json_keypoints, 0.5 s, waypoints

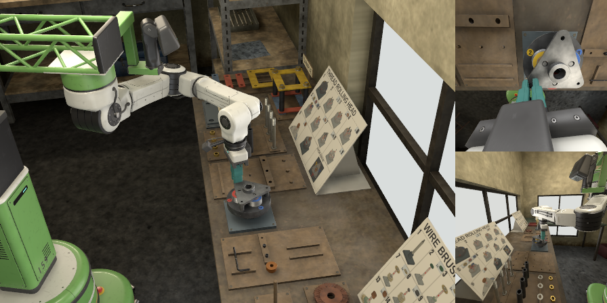R 690 130 925, 0 0 -100, 47 -88 0, 9. Base. Camera 944 -1156 1962, -17 80 -58, 98 18 -5
{"arm": {"points": [689.7, 130.0, 1044.7, 683.0, 142.7, 924.7, 696.5, 117.6, 924.7]}, "base": [0.0, 0.0, 0.000]}

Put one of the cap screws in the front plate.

{"arm": {"points": [690.0, 130.3, 1043.3, 694.2, 151.5, 923.3, 685.7, 108.8, 923.3]}, "base": [0.1, 0.0, 0.000]}
